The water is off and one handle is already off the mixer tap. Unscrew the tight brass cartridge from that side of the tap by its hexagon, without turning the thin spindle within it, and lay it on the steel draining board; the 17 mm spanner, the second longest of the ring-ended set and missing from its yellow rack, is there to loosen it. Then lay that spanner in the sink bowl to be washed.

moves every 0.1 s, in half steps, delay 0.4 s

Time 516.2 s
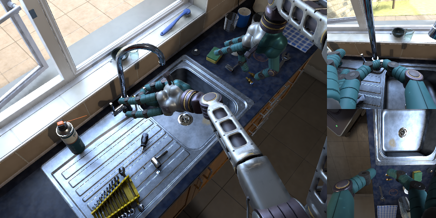C557 R592714432500600500430499571034t500467732i537663707m500530735r463664706e601602322 L477731425429546554563505578000t500515731i537376732m500490733r463376732e562664273

L501512503
L518520482
L539524459
L553536444e534434486
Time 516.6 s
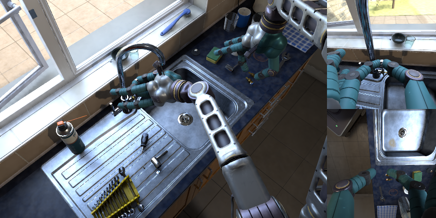C557 R592714432500600500430500571034t500467732i537663707m500530735r463664706e601602322 L471729431430545555563505577000t500515731i537376732m500490733r463376732e560673276

L557554435e542448492
L560570434e541466498
L556586438e535490506
L548598448e529512514
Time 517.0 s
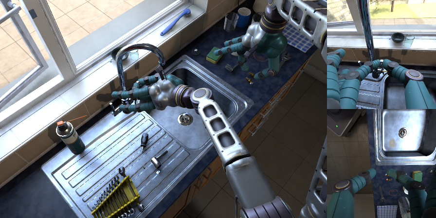C557 R592714432500600500430500571034t500467732i537663707m500530735r463664706e601602322 L475733427429542557564504577000t500515731i537376732m500490733r463376732e564661273

L537608458e510534521
L525598468e495540520
L515554479
L510504485
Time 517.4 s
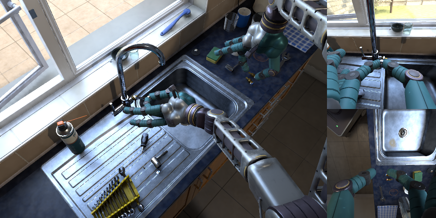C557 R593713432500600500430500571034t500467732i537663707m500530735r463664706e601602322 L488747415430541558565504576000t500515731i537376732m500490733r463376732e574653272

L511478487
L509464491
L495434506496498498500
L478414522
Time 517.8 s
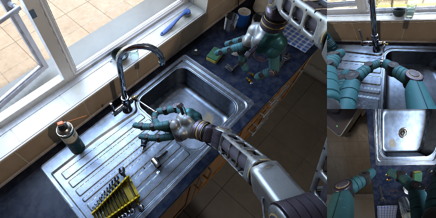C557 R592714432500600500430500571034t500467732i537663707m500530735r463664706e601602322 L493762410429541557564504577000t500515731i537376732m500490733r463376732e574656274

L463402538
L454406546
L450414555
L445428560
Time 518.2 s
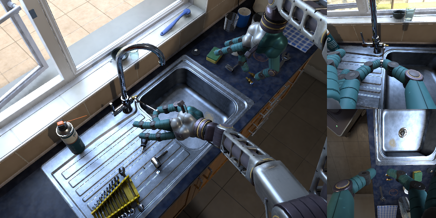C557 R593713432500600500430499571034t500467732i537663707m500530735r463664706e601602322 L492753410429543556564505577000t500515731i537376732m500490733r463376732e573651271

L445444560
L450460555
L459472542
L479484521
